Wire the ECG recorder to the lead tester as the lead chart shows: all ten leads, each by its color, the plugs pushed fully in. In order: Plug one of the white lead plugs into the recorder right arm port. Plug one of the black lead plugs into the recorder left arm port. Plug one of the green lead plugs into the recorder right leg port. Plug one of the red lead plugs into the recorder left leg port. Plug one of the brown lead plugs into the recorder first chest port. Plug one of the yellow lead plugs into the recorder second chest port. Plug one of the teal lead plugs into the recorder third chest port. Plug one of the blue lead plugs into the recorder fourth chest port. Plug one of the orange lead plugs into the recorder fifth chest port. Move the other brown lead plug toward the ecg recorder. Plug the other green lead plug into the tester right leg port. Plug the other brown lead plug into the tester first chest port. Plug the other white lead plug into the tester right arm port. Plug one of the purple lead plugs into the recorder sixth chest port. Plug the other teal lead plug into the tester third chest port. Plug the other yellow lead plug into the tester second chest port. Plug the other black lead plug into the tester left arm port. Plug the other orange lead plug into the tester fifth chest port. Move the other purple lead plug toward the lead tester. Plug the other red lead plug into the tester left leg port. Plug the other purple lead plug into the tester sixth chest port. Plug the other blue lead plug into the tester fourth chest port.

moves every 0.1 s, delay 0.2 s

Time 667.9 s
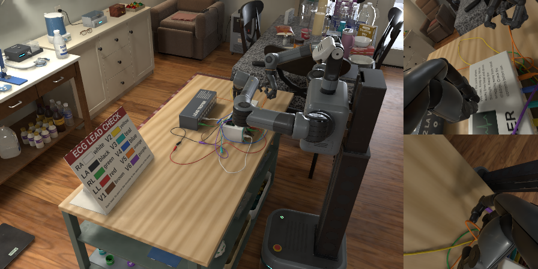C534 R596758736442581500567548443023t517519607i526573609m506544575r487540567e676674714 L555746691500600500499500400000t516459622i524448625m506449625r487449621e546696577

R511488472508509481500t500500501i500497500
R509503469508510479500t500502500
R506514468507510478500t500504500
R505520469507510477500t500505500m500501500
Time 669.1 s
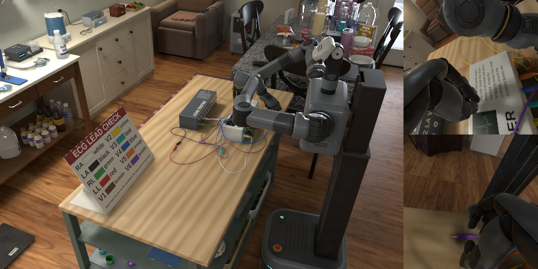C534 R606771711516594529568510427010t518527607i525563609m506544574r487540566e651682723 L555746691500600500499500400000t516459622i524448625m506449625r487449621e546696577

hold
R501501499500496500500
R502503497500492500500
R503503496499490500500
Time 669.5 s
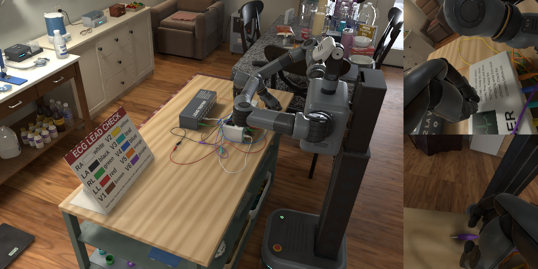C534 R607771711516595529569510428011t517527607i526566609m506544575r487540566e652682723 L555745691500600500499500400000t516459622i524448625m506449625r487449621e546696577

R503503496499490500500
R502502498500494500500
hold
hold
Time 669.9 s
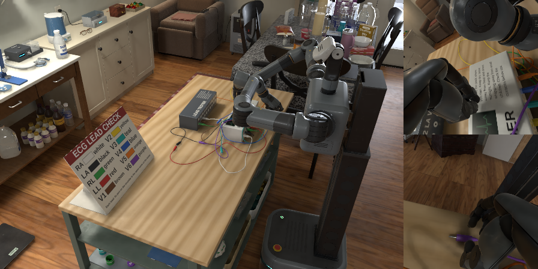C534 R608773709512595530578510438011t517527607i526566609m506544575r487540566e651682723 L555745691500600500499500400000t516459622i524448625m506449625r487449621e546696577

R500500499
R500502499
R500505499
R500506500
R500505500
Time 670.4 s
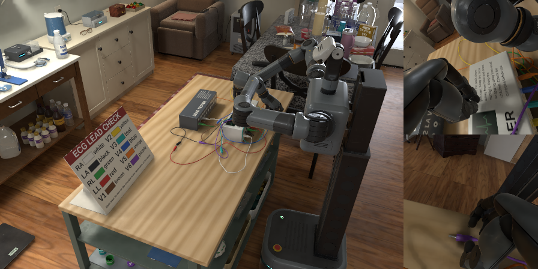C534 R608773709511595530578510438011t517527607i526566609m506544575r487540566e651682724 L555745691500600500499500400000t516459622i524448625m506449625r487449621e546696577

R500505500
R500505500
R500505500
R500505500
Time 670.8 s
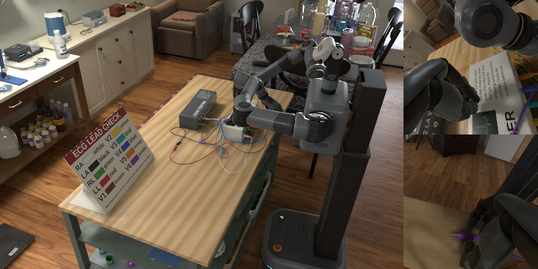C534 R608776709512595530578510438011t517527607i526566609m506544575r487540566e650683724 L555745691500600500499500400000t516459622i524448625m506449625r487449621e546696577

R500506500
R501505499
R500499500
R499499500
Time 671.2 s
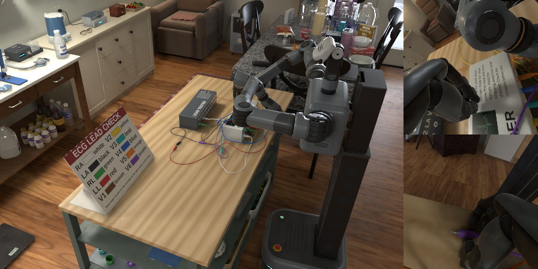C534 R608778709512595530578510438011t517527607i526565608m506544575r487540566e649684724 L555745691500600500499500400000t516459622i524448625m506449625r487449621e546696577

hold
hold
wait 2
Rt500502500i500498500
Rt500505500i500495500
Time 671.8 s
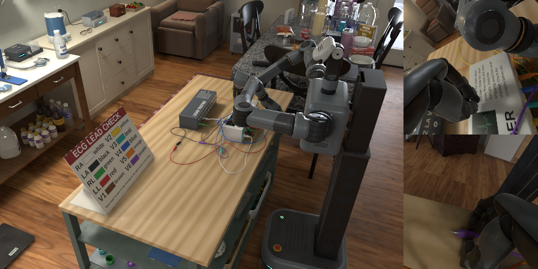C534 R608778709512595530578510438011t517527607i526566609m506544575r487540566e649684724 L555745691500600500499500400000t516459622i524448625m506449625r487449621e546696577

hold
Ri500495500
R501500500i500495500
Rt500501500i500495500
Rt500502500i500495500
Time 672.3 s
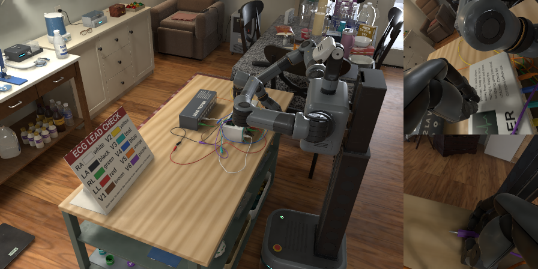C534 R608778709512595530578510438004t517531607i525561609m506544575r487540566e649684724 L555745691500600500499500400000t516459622i524448625m506449625r487449621e546696577

Rt500503500i500497500
Rt500502499i500498499
R500501500t501508496i499493495m500500497r500500498
Rt502514493i499487491r500500497
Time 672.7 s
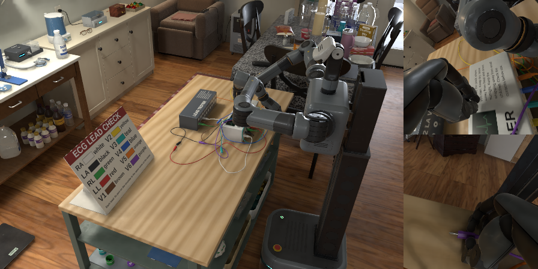C534 R608778709512595530578510438001t517533608i525556609m506544575r487540566e649684724 L555745691500600500499500400000t516459622i524448625m506449625r487449621e546696577

R500501500t503515492i499486490m500500497
Rt503516492i499485491m500500497r500500497
Rt503512495i499488494m500500497r500500497
Rt502507497i499493496m500500497
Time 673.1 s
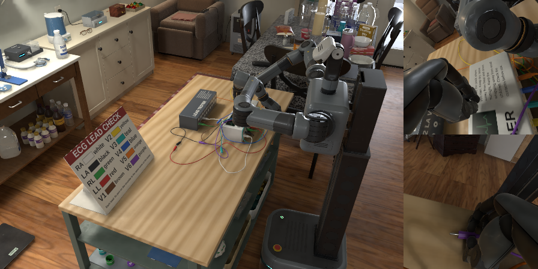C534 R608778709512595530578510438000t517534607i525555608m506544572r487540564e649684724 L555745691500600500499500400000t516459622i524448625m506449625r487449621e546696577

R500498500t503509496i500492495m500500497r500500497
R499487500501498500500t503511495i499490494m500500497
R499474499501496501500t503507497i500493496m500500497r500501497
R498468497501487503500m500500497
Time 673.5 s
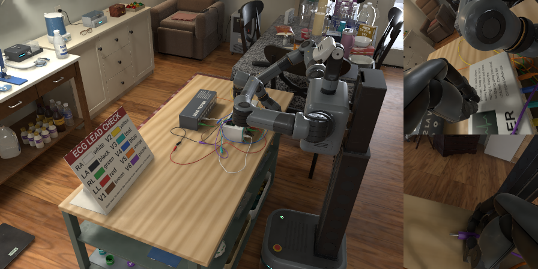C534 R608778709512595530578510438000t516534607i525554608m506544568r487540560e649684724 L555745691500600500499500400000t516459622i524448625m506449625r487449621e546696577

R497468497501476505500t503508497m500500497
R496471497501470506500t502510496i499491495m500501498r500501499
R496473497501469507500t503511495i499490494
R495475496500469507500t503513494i499488493r500501499
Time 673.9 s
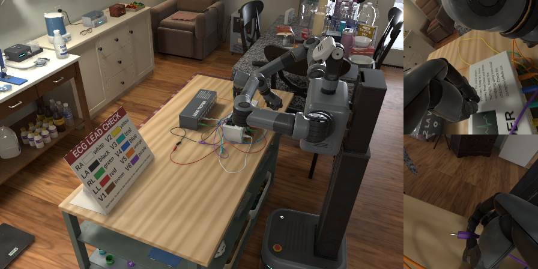C534 R607765708501595533588515456000t517534607i525554609m506544565r487541558e655679722 L555745691500600500499500400000t516459622i524448625m506449625r487449621e546696577

R494477496499469506500t504514493i499487491
R492478496498469506500t504516492i499485490
R490479496497469506500
R488480495496469505500
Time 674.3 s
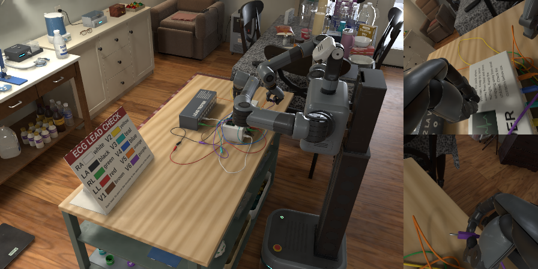C534 R604754707476593526597525501000t516534607i525554609m506545564r486542556e664674719 L555745691500600500499500400000t516459622i524448625m506449625r487449621e546696577

R486483494496469505500t504514493i499487491
R485494494495469504500t504513494i499488492r500501500e518500492
R485506495495470504500t503508496i499492495m500500499r500501499
R490516497495476503500
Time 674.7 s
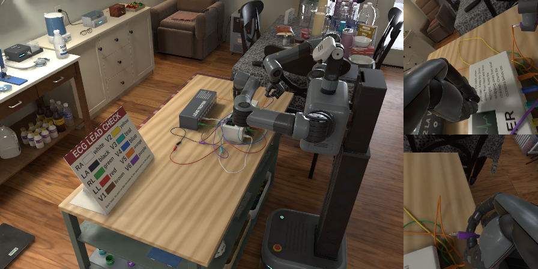C534 R598746704460591506584534543000t516534607i525554609m506545564r486542556e674671713 L555745691500600500499500400000t516459622i524448625m506449625r487449621e546696577

R496521500496483502500t503510495i499490494
R499514501498490501500t503512495i499489493r500500501
R501505500t504514493i499488491
Rt504513494i499488492
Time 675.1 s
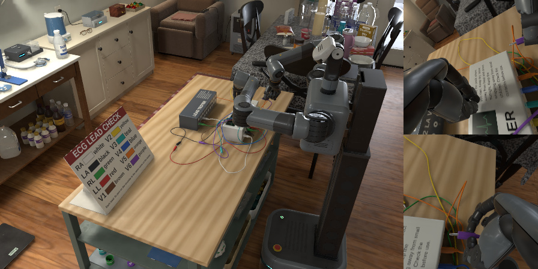C534 R593751702457589484562541567000t516534607i525554609m506545563r486543556e678671712 L555745691500600500499500400000t516459622i524448625m506449625r487449621e546696577

Rt503508496i499492495r500500499
R500501500t503507497i500493496r500500499 L500501500
R499507500 L501506500
R499515500499501499500 L502513499499501500500
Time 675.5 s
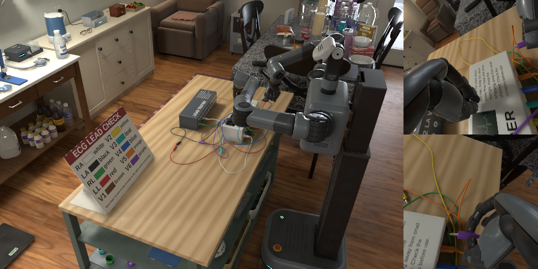C534 R593753702458589482560542569000t516534607i525554609m506545563r486543556e678671711 L555745691500600500499500400000t516459622i524448625m506449625r487449621e546696577

R499519500499502499500 L501515499
R499520500499502499500 L500513500
R499517500499502499500 L500510499
R499515500499502499500 L500509499
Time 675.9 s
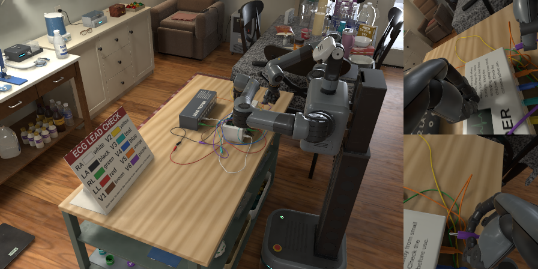C534 R593758702458589482561542567000t517534607i525554609m506545563r486543556e675672713 L556750691500600499498499400000t516459622i524448625m506449625r487449621e546699577

R499514500499502499500 L500509498
R499514500499501499500 L500511498
R498512501499501499500
R498510501499502499500 Lm500501500
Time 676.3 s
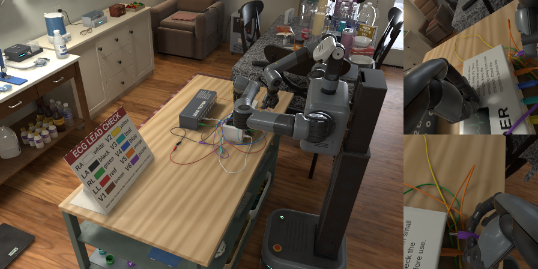C534 R593765702459590482564542565000t517534607i525554609m506545563r486543556e670673716 L556752691500600500498500400000t516459622i524449625m506449624r487449621e546700577

R498507501499501499500
R497505502
R496503502 Lt501498499
R496501502
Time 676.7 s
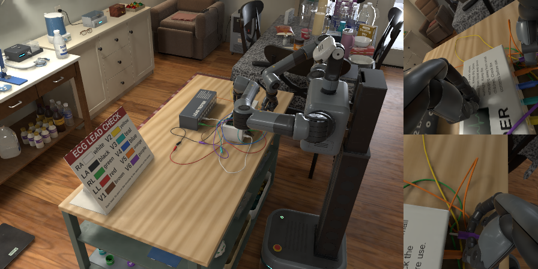C534 R592770702460590482565542563000t517534607i525554609m506545563r486543556e666674718 L556752691500600501498501400000t515459622i524449625m506449624r487449621e546700577

R495500502
R495500502
R496500502 Lt500498500i500501500
Li500500501
